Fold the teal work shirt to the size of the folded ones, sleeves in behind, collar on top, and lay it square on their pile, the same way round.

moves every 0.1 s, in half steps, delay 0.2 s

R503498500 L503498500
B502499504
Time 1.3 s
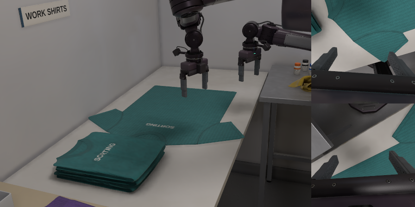C522 R600628634500600500426500433110e683591602 L533623581500600500574500567110e521526514

B506498515
B511497531
B516496545
B520494556
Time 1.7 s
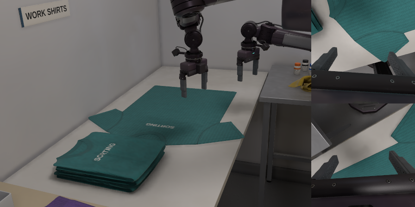C522 R597628634500600500428500431110e682591604 L532623579500600500572500569110e521526513

B524493564
B526493569
R504500500 B526493571
B524494569
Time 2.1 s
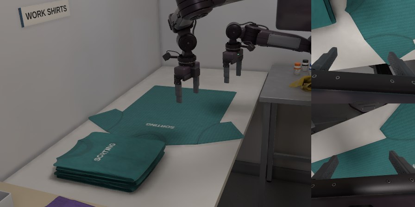C522 R578628632500600500441500419110e669591617 L524623566500600500558500581110e526526500

B522494563
B520495554
B516496542
B510497529
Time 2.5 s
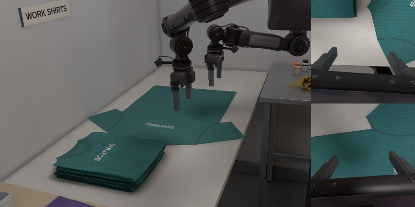C522 R558628626500600500459500409110e650591629 L518623550500600500541500591110e534526485

B505498514
hold
hold
hold
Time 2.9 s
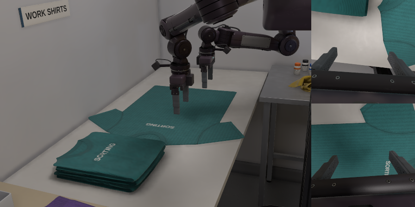C522 R551628623500600500466500406110e640591634 L517623544500600500534500594110e539526480

hold
hold
hold
R499498502501498502500
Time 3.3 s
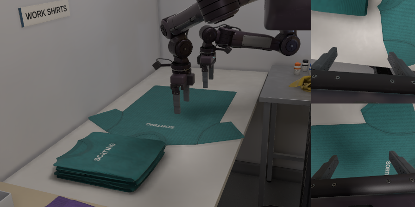C522 R552628623500600500466500406110e640591634 L517623544500600500534500594110e538526480

R487494505504492507500
R473490509509486512500
R458488513513480517500
R444484515516472523500
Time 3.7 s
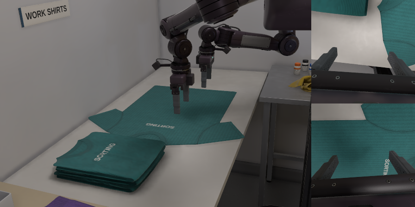C522 R549628623497600502470501405110e639591635 L517623544500600500534500594110e538526480

R434478515522464527500
R427472515523460531500
R423470514525454531500
R424470512529448530500
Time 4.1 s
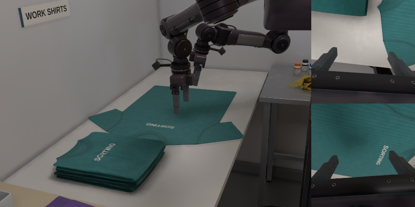C522 R538625626480597512488510401110e634590645 L517623544500600500534500594110e538526480

R429472513530444527500
R436476515531440525500e455458582
R445484521532438519500e455446588
R461494533532438510500e463436586
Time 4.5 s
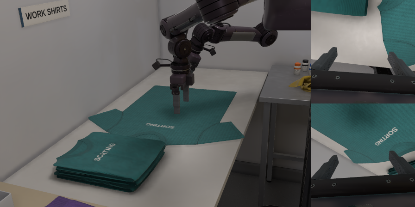C522 R521618629454586519521532408110e625585661 L517623544500600500534500594110e538526480

R478504549532440504500e472426584
R494512570532444496500e480418582
R511518590530450488500e489414575
R529520610528458480500e497410569
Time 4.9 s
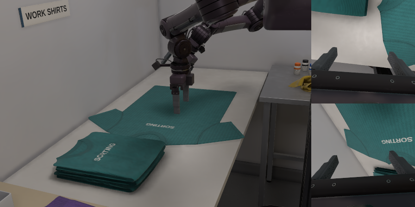C522 R511617636438577514555555438110e616571681 L517623545500600500534500594110e538526480

R546518628524466473500e508408562
R564510640519474468500e518408553
R580502646514484465500e526414543
R594494645509492464500e534422535
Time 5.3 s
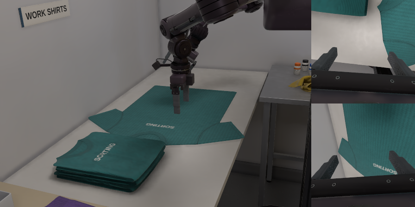C522 R518622663448584511581553475110e617551697 L517623545500600500534500594110e538526480

R604486634503500466500e542432526
R610480620500506467500e540436518
R612478603494510469500e543446514
R609476583491512473500e543460507
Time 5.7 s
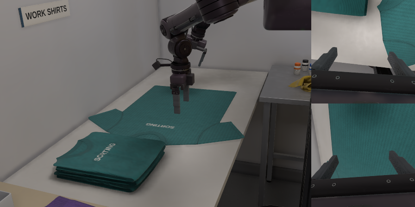C522 R539620694471595514593532481110e626533706 L517623545500600500534500594110e538526480

R602476564490514476500e538466504
R591476546489514480500e535476501
R578478531488514485500e531484500
R565482520489512488500e525486500
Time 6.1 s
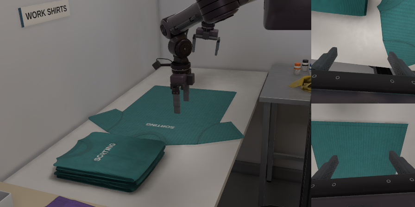C522 R562615712491599508595511471110e637522708 L517623545500600500534500594110e538526480

R549486514492510492500
R533490508494506493500
R519494501497504497500
hold
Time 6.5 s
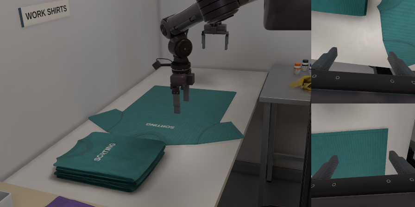C522 R575612716499600501593501462110e645519707 L517623545500600500534500594110e538526480

hold
hold
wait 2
R503498495
hold
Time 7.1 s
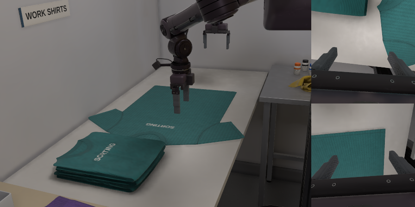C522 R576611717500600500592500461110e646519707 L517623545500600500534500594110e538526480

hold
hold
L503498503500508500500
R501500498500500500495 L502496508500516500495
L501496512500520500500
